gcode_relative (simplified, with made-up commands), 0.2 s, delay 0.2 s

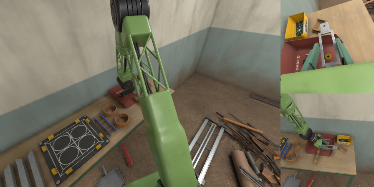R 814 -125 899, 38 -67 -64, -87 -50 0, 49. Base. Camera 21 166 1523, 73 -26 -64, -34 -94 0

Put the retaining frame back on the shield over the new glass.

G91 G1 X16.9 Y37.2 Z-4.2 A0.0 B0.1 C-2.1 S40.0
